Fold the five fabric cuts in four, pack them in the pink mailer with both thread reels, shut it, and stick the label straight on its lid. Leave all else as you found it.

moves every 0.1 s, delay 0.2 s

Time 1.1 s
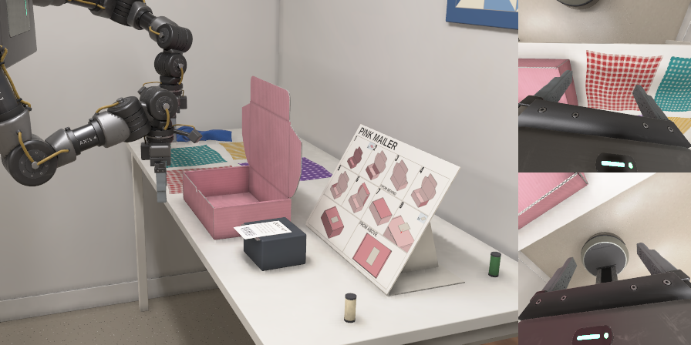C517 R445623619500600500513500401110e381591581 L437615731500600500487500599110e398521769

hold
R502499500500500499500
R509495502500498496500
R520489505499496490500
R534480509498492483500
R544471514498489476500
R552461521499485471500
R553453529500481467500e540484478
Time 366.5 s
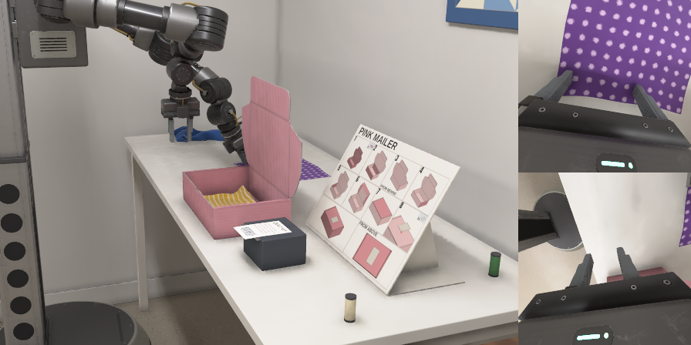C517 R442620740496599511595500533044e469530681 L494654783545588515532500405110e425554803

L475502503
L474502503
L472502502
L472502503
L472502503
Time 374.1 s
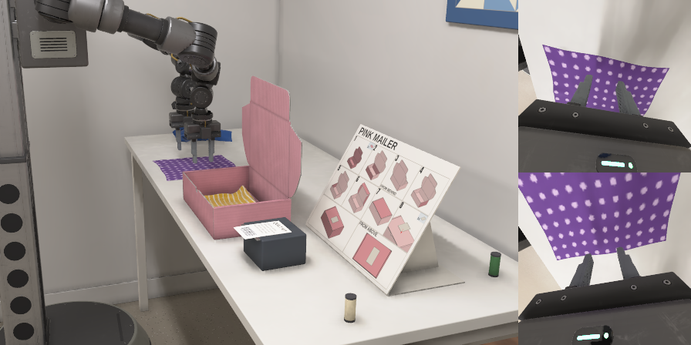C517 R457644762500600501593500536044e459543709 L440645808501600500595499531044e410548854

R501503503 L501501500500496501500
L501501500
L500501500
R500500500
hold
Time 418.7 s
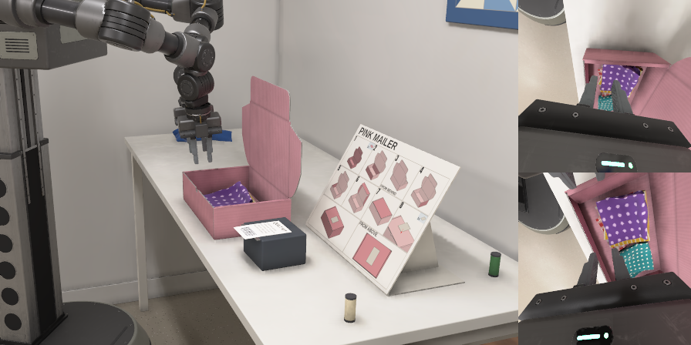C517 R464619676505599514598492520026e427524622 L458619704510599490598492520027e462523764

hold
hold
hold
R498500503500501500540 L499499503500502500539
R495499506500503500500 L498498508500504500500
R489498510500506501500e502499503 L497498517501509501500
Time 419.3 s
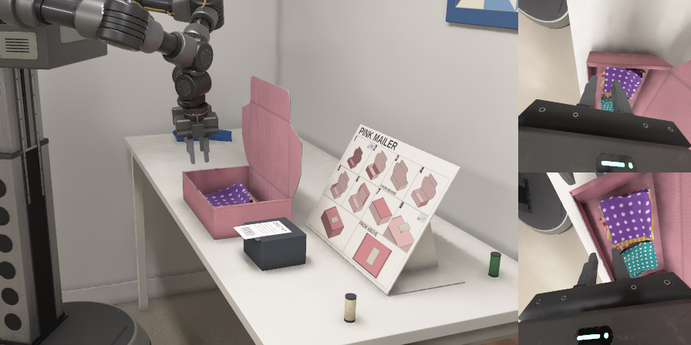C517 R462619676504599513598493519026e427524622 L457619704509599489598493518027e463523765

R485497514500509502500e501499502 L496497524501513501500
R481496518500511502500e502501504 L495497529501516502500
R479496520501512502500e502503505 L494496532501517502500
R479497520501512502500 L493497533501518502500
R479497520501512502500 L493496533501518502500
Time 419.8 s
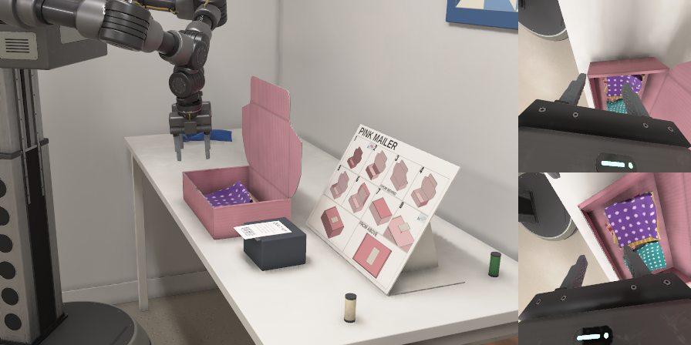C517 R455618683504599513600495503066e427525623 L455618716504599489600495496066e466520775

R479497520500512502500 L494496533501518502500
R479497520500512502500 L494496533502518502500
R480497518500511502500 L494497531502517502500
R482497517501510502500 L494497528501515502500
R487497512501508502500 L496497520501511501500
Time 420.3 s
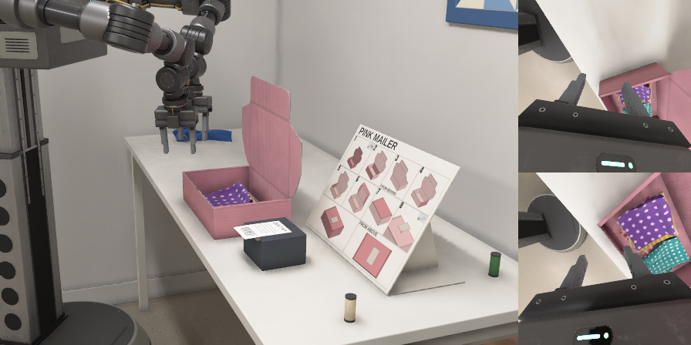C517 R444616693504599513598498482066e429527628 L452616732498600491594498465066e467517790

R491498508500505501500 L498498513501507501500
R496499503500502500500 L499500506
R499500501500501500500 L499500502500501500500
hold
L500500500
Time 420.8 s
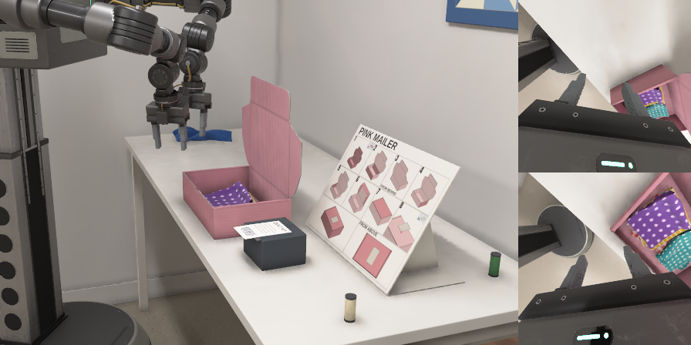C517 R441615696504599513597500474066e430528630 L451615739496600492589500454066e467516795

hold
B500500502
B500500508
B500500518
R500500500 B500500529
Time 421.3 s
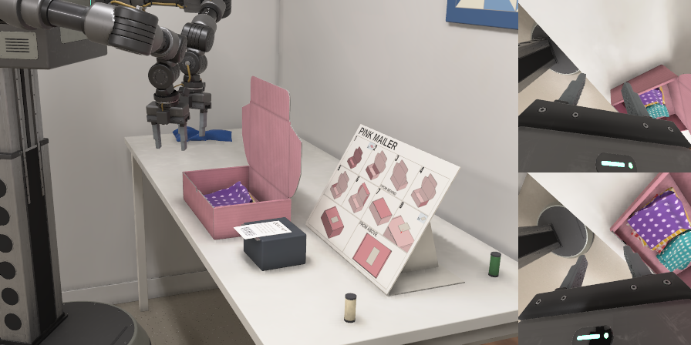C517 R441615698503599513597500475066e431528631 L450615740496600492590500456066e467516796

R500500501 B500500539
R500500502 L500500502 B500500547
B500500555
B500500562
R499500501 B500500566
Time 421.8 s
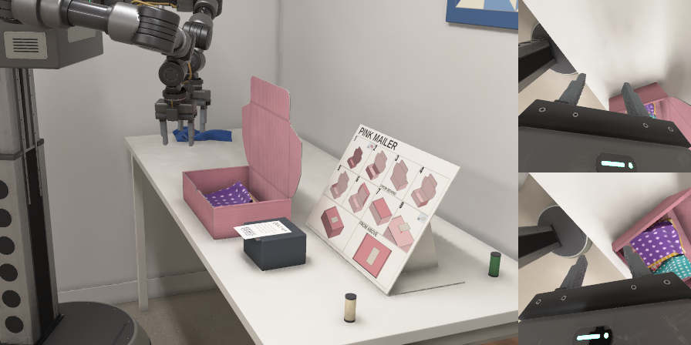C517 R445615713501599514600500490066e446528646 L448615757498600492595500470066e456516815

B500500573
L499500501 B500500577
R500499501500499500500 B500500580
B500500581
B500500581
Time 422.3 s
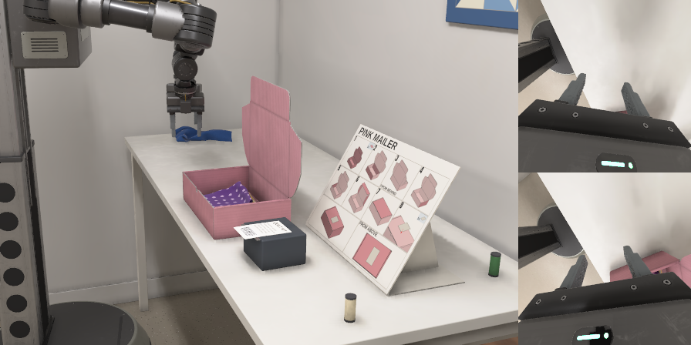C517 R446615746497599513598500521066e465528678 L436615788500600491600500500066e429516843

B500500579
B500500578
B500500574
B500500568
B500500564
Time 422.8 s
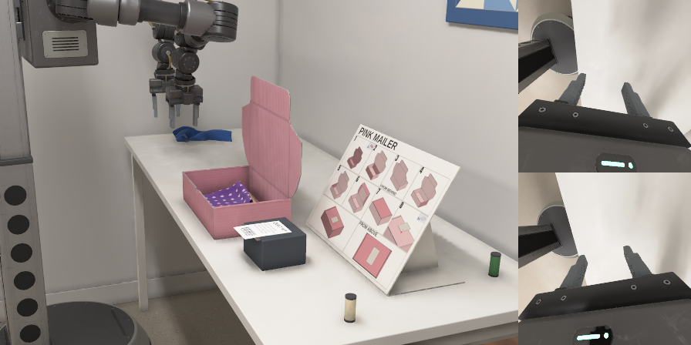C517 R438615776493599512587500549066e476528717 L416615813503600492596500529066e393516864

R500500499 B500500556
B500500549
L501499499 B500500540
B500500532
R501500499500501500500 B500500522
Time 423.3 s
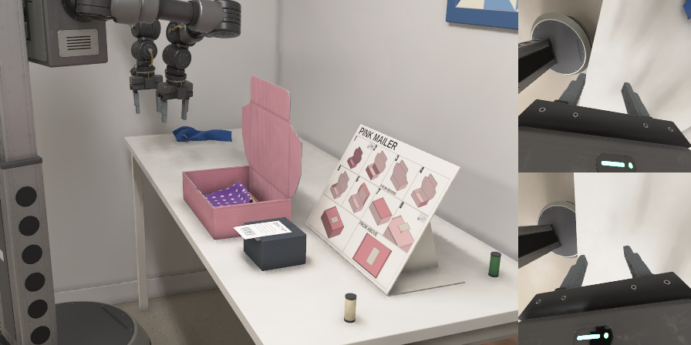C517 R429615792491599511577500563066e476528745 L401615825504600492589500545066e365516872

R501500498 L501500499 B500500512
Le503497498
hold
hold
hold
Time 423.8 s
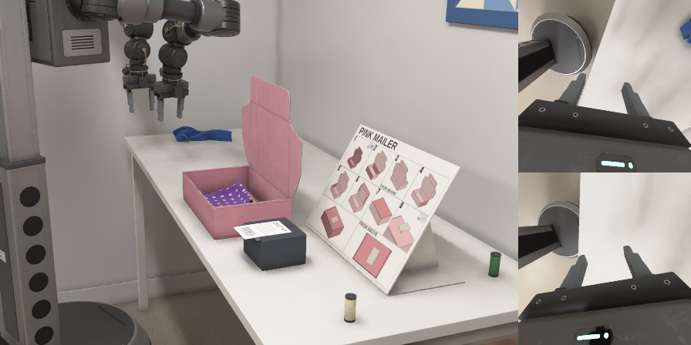C517 R427615796491599510575500566066e476528750 L397615828505600493587500549066e360515873

hold
R501500503 L501500504500501500500
R503500507500501500500 L503501509501502499500
R506501513501502500500 L506502518502504498500
R509501520501503501500 L509504527503506497500
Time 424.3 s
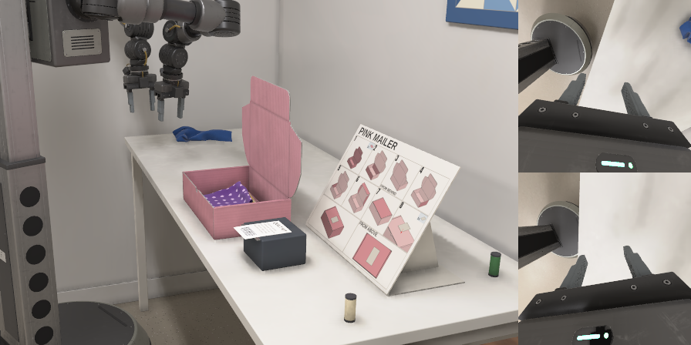C517 R428615797491599510576500565066e476528751 L398615830505600493588499547066e359515873

R512501527501503501500 L512505536504508497500
R514501532501504501500 L514505542505509496500
R515502534501505501500e495500506 L516505545505510496500e490497505
R516502534501505501500e490498513 L516505546505510496500e493497506
R516501534502504500500e492497509 L517505545505510496500e493499504
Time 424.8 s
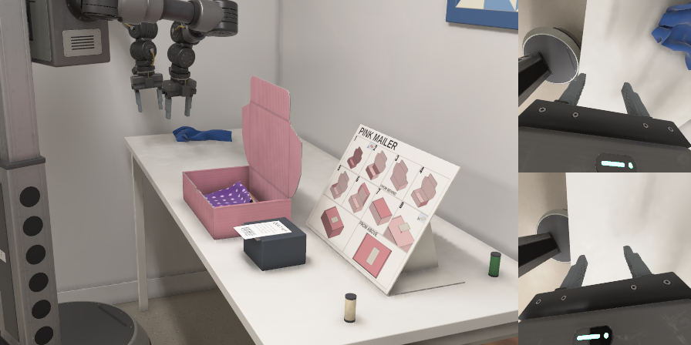C517 R434616812490599513580501560066e473528754 L405618849510599499594491533066e355514876

R516501534502504500500e488499515 L516505545505510495500e493501503
R516502534502505500500e486500517 L515505545505510495500
R515502535501505500500 L515505545505510495500e494506503
R516501535502505500500 L516505545505510496500e493511502
R515501533502504501500 L515505544505509496500
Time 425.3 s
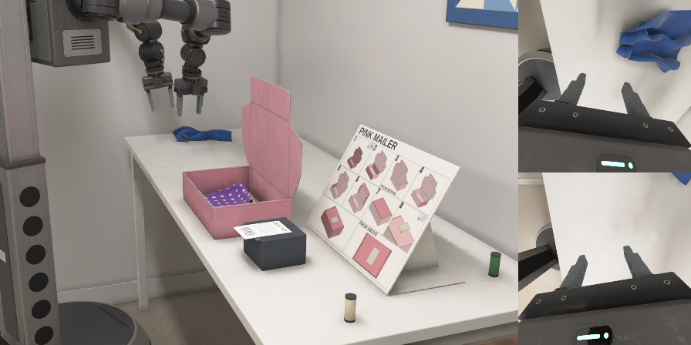C517 R441617827490598515584500554066e466528762 L412620869517598504597482517066e352515877

R514501529502504501500 L514505539505508496500
R511501524501503500500 L512504532504507496500
R508500517501502500500 L508502522503505497500
R505500511 L505501514502503498500
R503500505501501500500
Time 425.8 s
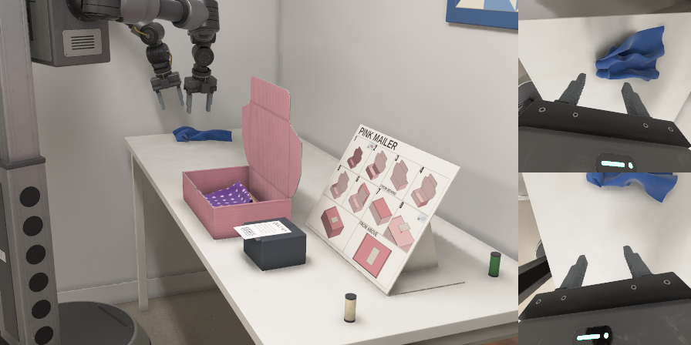C517 R448618841489598518587500549066e457528771 L419623888524597508597476502066e351519877

L501500502501501500500
hold
hold
hold
hold
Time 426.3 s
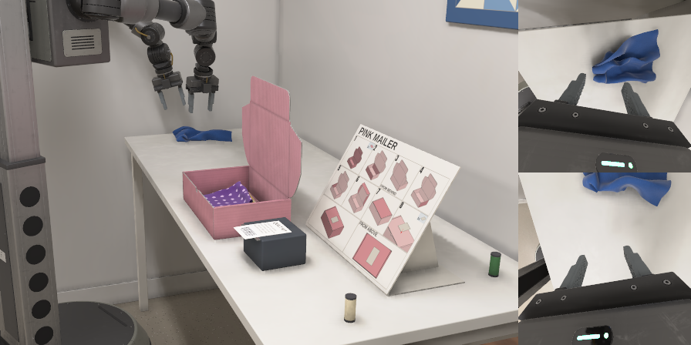C517 R448618842490598519587500549066e456528772 L419623889524597508597476500066e352520877

hold
R499500500
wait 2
R501500498499500500497 L502501499500500500497
R502500494 L504502498500500499500
R504500488 L508505496501500498497
R506501482500499499497 L511508495501501498500
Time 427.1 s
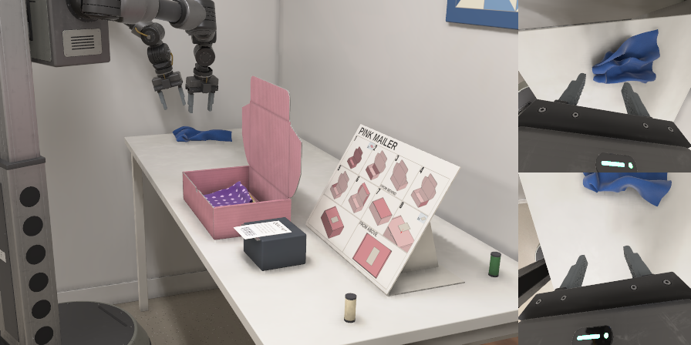C517 R448618841490598518587500549063e456528771 L420623889525597508597475500063e352520877

R508501475499499499500 L515511494501501497497
R509502470499498499497 L517514494501501497500
R510501467 L518516494502501496497
R510501467499498500497 L518517494502501496500
R511501466498499500500 L516518495502501497497
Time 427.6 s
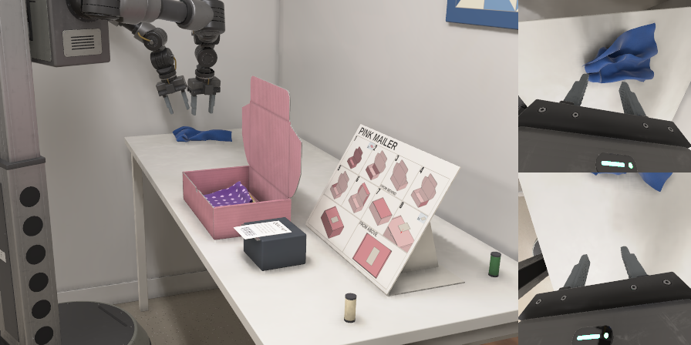C517 R452618831491598517586499550057e467529761 L426628886529595510596471499054e357526874

R510502466498498500497e520497475 L514519496501501497500
R510502466498498499500 L512519498501501498497
R510502467498498499497 L511519500501500498500
R510501468 L511520500501500498497
R511501467499499500497 L509521501
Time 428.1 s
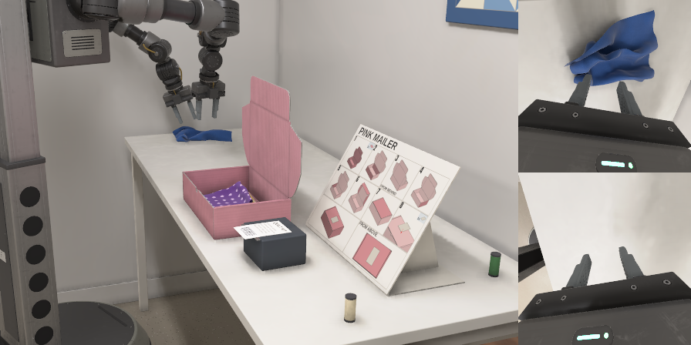C517 R458619812492599514585499553048e478528748 L434639884534594511594467496048e362535868

R511501466499498500500 L508522500501500499497
R510502468498498499497 L507521502
R508502472 L506520501500500499497
R507501478499499500497 L504516501
R505500485499499500500 L502511501500500499497
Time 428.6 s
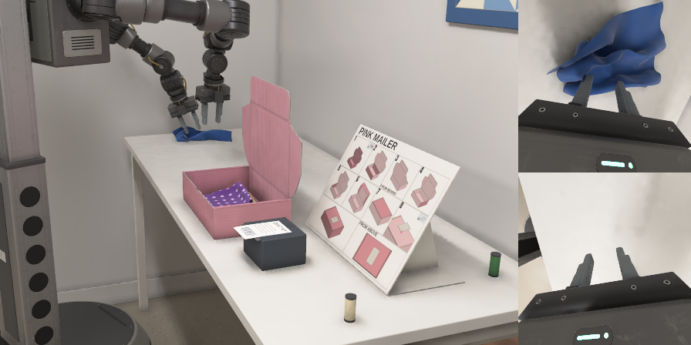C517 R462620798492599512584500555042e484528735 L438648885535593512594465496039e367546860

R502500491499499500497 L501506500
R501500495 L500504500501500500497
R500500498500500500497
R500500500 L500501500500500500497
hold
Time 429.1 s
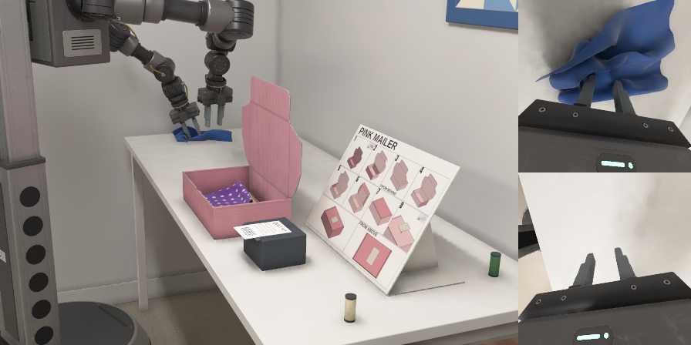C517 R464620792492599511583500556033e486528731 L439652885536593512593465496033e368549857

L500500500500500500497
hold
L500500500500500500497
hold
L500500500500500500497
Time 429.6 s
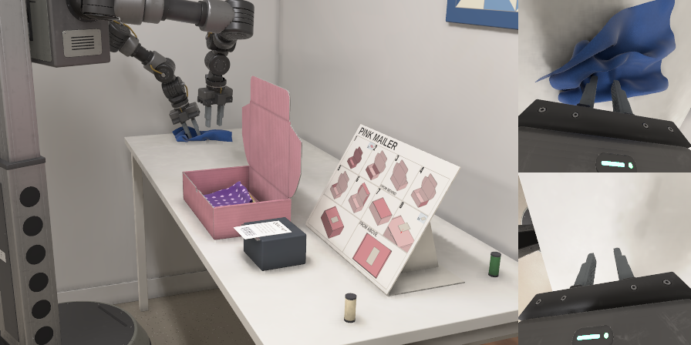C517 R464620792492599511583500556033e486528731 L439653885535593512593465496023e368550857

hold
L500500500500500500497
hold
L500501500500500500497
L500502500
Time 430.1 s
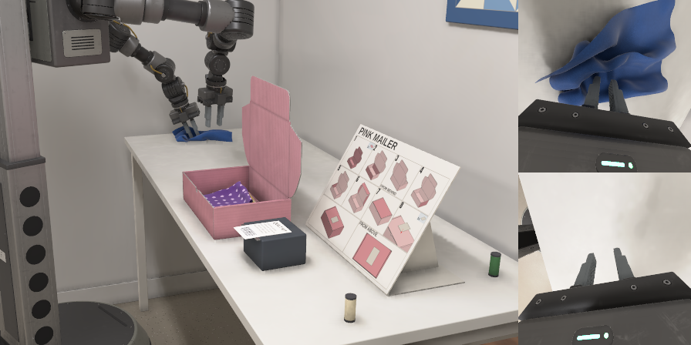C517 R464620792492599511583500556033e486528731 L439653885535593512594465496017e368550857

L500502500500500500497
L500502500
L500502500500500500497
L500503499
L500502499500500500497
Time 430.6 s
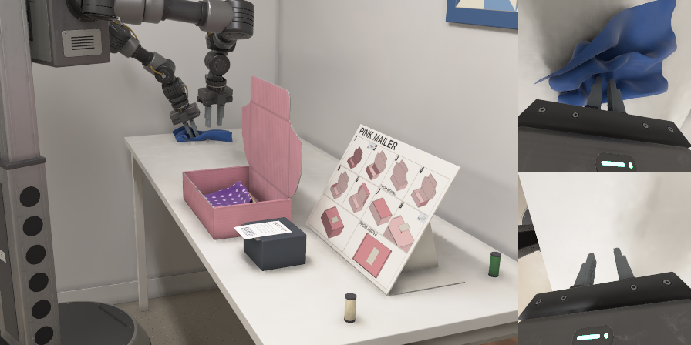C517 R464620792492599511583500556033e486528731 L439654885535593512593465496006e369551856

hold
hold
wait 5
L499502500
L498502500
L496502499
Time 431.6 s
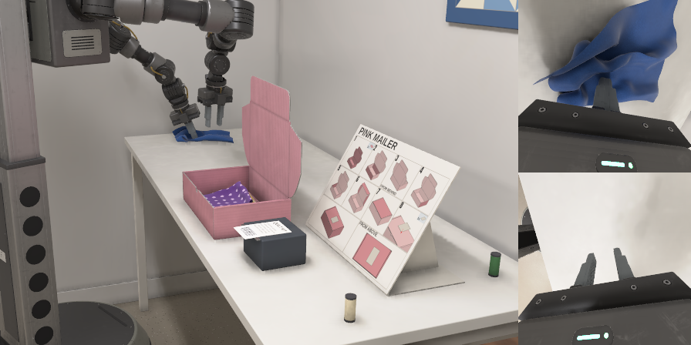C517 R464620792492599511583500556033e486528731 L439654885536593512593465496000e369551856

L495502498
L493502497500499500500
L491502496
L488502496
L487502494499499501500
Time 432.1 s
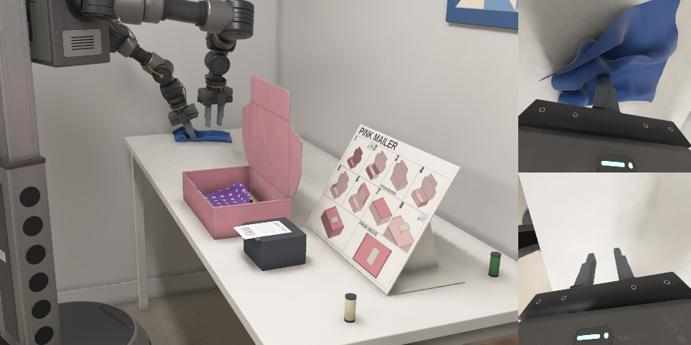C517 R464620792492599511583500556033e486528731 L436654884536592513593464497000e366550859

L485502493
L485502492500498501500
L484502491500498500500
L483502489
L483502487499498501500
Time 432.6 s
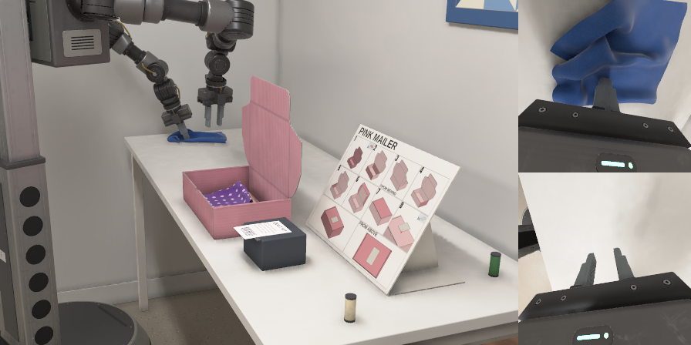C517 R464620792492599511583500556033e486528731 L430654881535593513594465499000e360547865

L484502486499497501500
L486502485
L488502485500498500500
L490502483500497500500
L491502481500496501500
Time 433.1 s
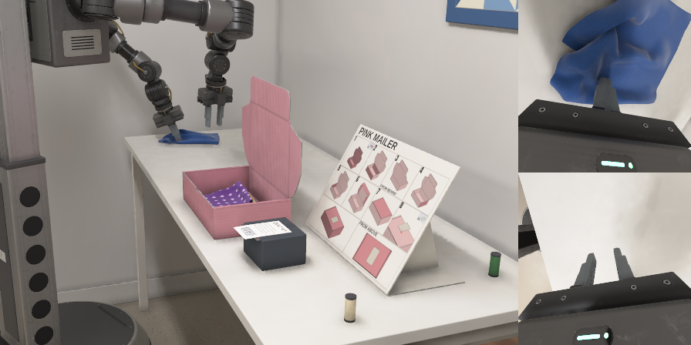C517 R464620792492599511583500556033e486528731 L423654874535593514593465503000e353546869

L491502479499496501500
L492502478499496500500
L493502477500496500500
L494502476500496501500
L496502476500496501500
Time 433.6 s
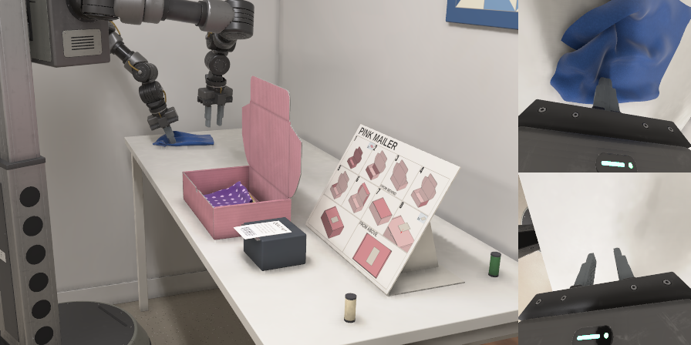C517 R464620792492599511583500556033e486528731 L419654864534593516593465510000e351547870

L497502475500496500500
L498501475500496500500
L498501475499497500500
L500502477499497500500
L502501478500497501500
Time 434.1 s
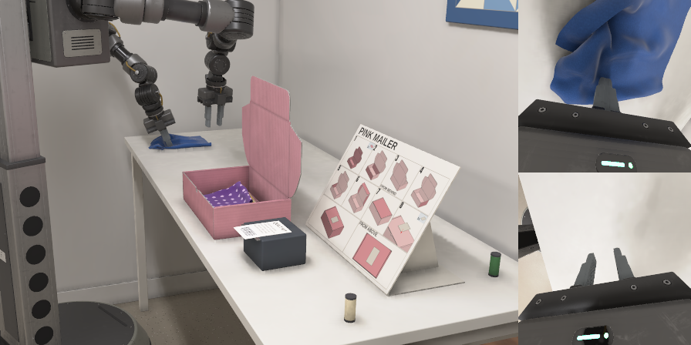C517 R464620792492599511583500556033e486528731 L417654851532593518592465517000e353550868

L503501477500497501500
L503501477500497500500
L503501478500497500500
L503501478500497500500
L504501478500497500500
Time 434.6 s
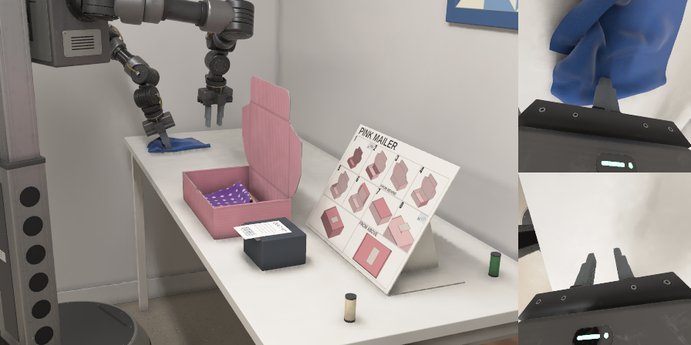C517 R464620792492599511583500556033e486528731 L419654840531593519591465522000e357553863

L504501478500497500500
L505501478500497500500
L505501478500497500500
L506501478500497501500
L506501478
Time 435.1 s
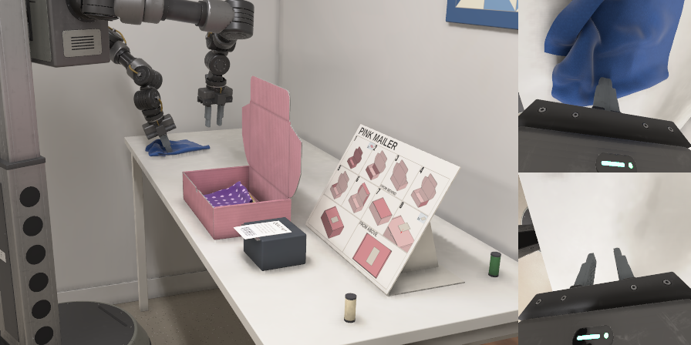C517 R464620792492599511583500556033e486528731 L421654831530593521590465526000e362557857

L507501479500498500500
L507501481500498500500
L507501482500498500500
L506501483500498500500
L506501485500498500500
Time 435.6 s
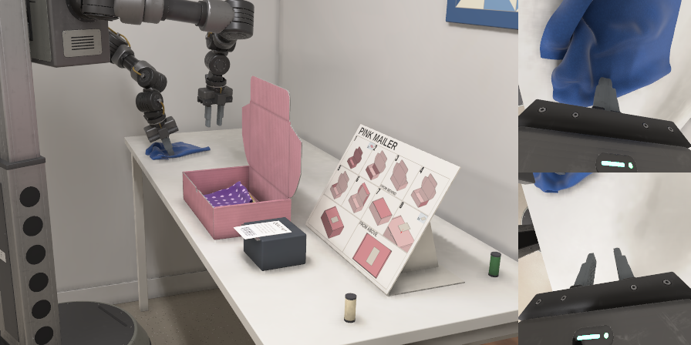C517 R464620792492599511583500556033e486528731 L424654821529593522589465529000e368560850

L506501487
L506501489500499500500
L505501490500499500500
L504501492
L504501493
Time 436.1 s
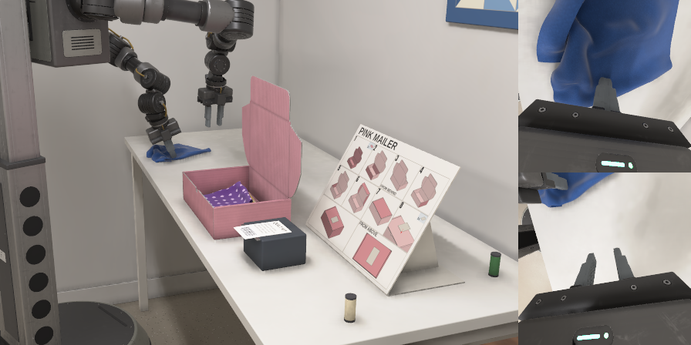C517 R464620792492599511583500556033e486528731 L427654814529593522588465532000e371562844

hold
L501501497
hold
L501501499
hold
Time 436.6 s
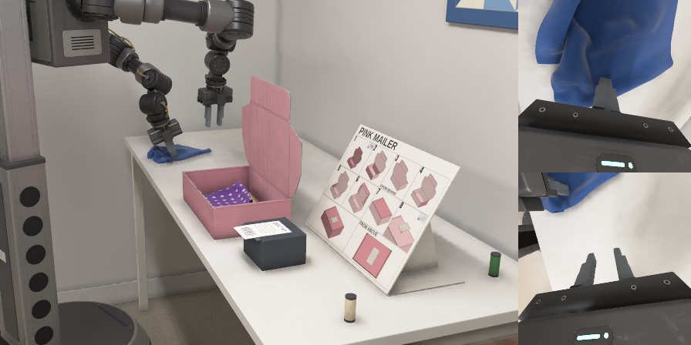C517 R464620792492599511583500556033e486528731 L428654812529593522588465532000e372563843

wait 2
R500500500500500500533 L500500500500499500540
R499501501 L499497499500499500540
R497501502e499497504 L499493498500500500540
R495501502500501500500 L498489497500501500540
R494500502 L496485497499500500540
R493501503499501499500 L495482498499500501534
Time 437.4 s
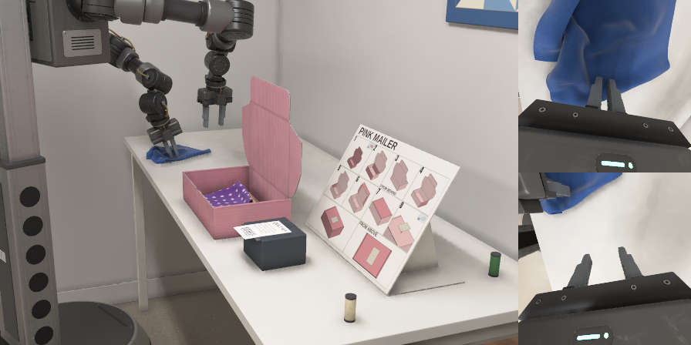C517 R463620792492599511583500556063e486527732 L427652812528593522588465532025e373562843

R492501504 L494479499498500502500
R491502505499501500500 L493477501498500502500
R491502505500501500500 L492476508497499502500e501482514
R490502505500502500500 L491476515497499503500e502472519
R490502505 L489476523497499504500e502461524
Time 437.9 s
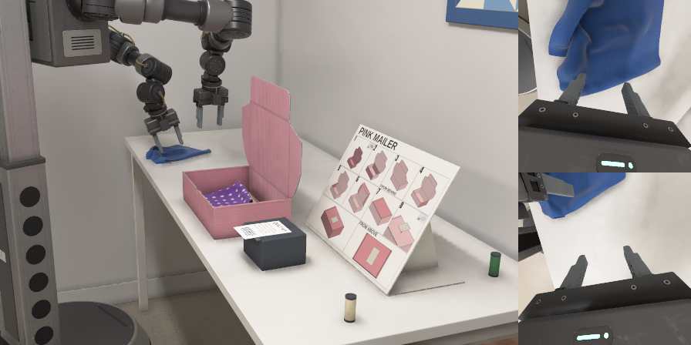C517 R459621794493599510584500554066e484528736 L424641812526595519589468534066e373557847

R490502505499501499500 L488477528496499505500e499457527
R490502505499501499500 L488479532495498505500e493460528
R490502505 L487481535495498505500e485470527
R490502505499501500500 L487485534496499505500
R490502504499502500500 L487489533496499505500
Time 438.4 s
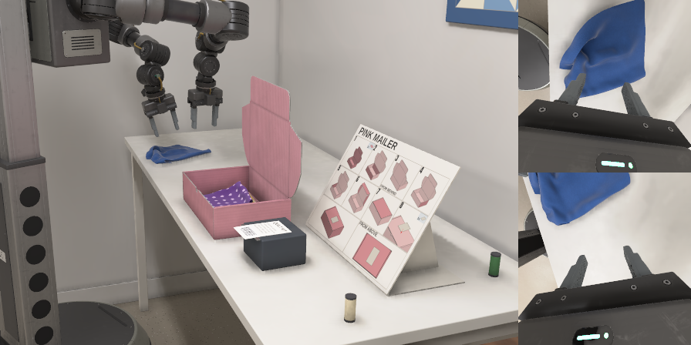C517 R455622797494599509585500552066e482529740 L419631824520597514590476537066e370539860

R490502504 L488492532496499504500
R491502504500501499500 L488493532496499504500
R491502505500501499500 L489494533497499504500
R490502505 L488495534497500504500
R491501504499501500500 L489496532497500503500
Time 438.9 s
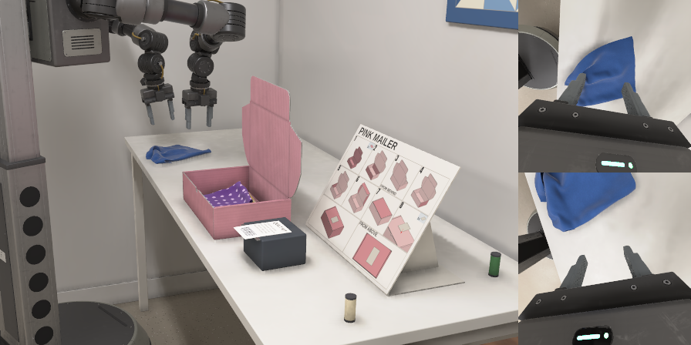C517 R450623799495600509586500550066e479531744 L413626840512599508591486540066e359533870

R492501503499501500500 L490497530497500502500
R493501503 L492498525498499502500
R495502502500501500500 L493499519499499502500
R497501501 L496499513
L497500508499500501500
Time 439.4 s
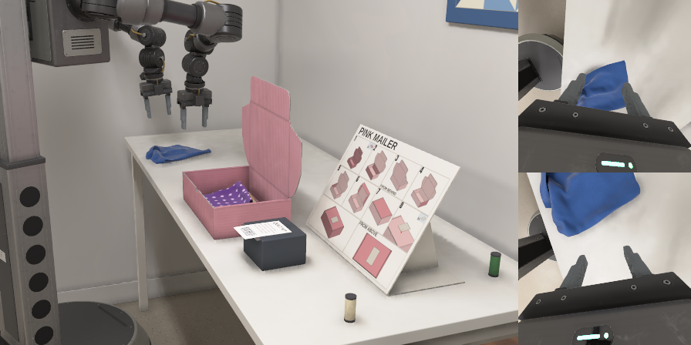C517 R446624801496600508587500549066e477532747 L408625855508600503591492541066e352531875

R499500500
L499500501
hold
hold
R499500500500499500464 L501500500501501500466
